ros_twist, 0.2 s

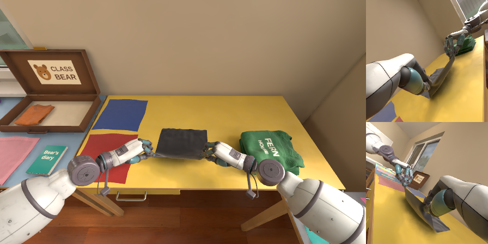R 544 -95 822, 36 59 -72, 45 57 69, 0, tips 19 54 152, 31 64 155, 4 58 154. L 549 146 825, 36 -44 -83, -55 62 -56, 0, tips 18 -54 152, 31 -62 155, 5 -60 153. Base. Head 0 48. Camera 202 0 1422, 67 0 -74, 0 -100 0

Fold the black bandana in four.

right_twist: {linear: {x: 0.037, y: -0.009, z: 0.051}, angular: {x: 0.04, y: 0.03, z: 0.24}}
right_gripper: {position: 0.000}
right_thumb: {thumb_x: 0.000, thumb_y: 0.000, thumb_z: 0.000}
right_index: {index_x: 0.000, index_y: 0.000, index_z: 0.000}
right_middle: {middle_x: 0.000, middle_y: 0.000, middle_z: 0.000}
left_twist: {linear: {x: 0.047, y: -0.010, z: 0.049}, angular: {x: 0.14, y: 0.19, z: 0.05}}
left_gripper: {position: 0.000}
left_thumb: {thumb_x: 0.000, thumb_y: 0.000, thumb_z: 0.000}
left_index: {index_x: 0.000, index_y: 0.000, index_z: 0.000}
left_middle: {middle_x: 0.000, middle_y: 0.000, middle_z: 0.000}
cmd_vel: {linear: {x: 0.000, y: 0.000}, angular: {z: 0.00}}
head: {pan: 0.00, tilt: 0.00}
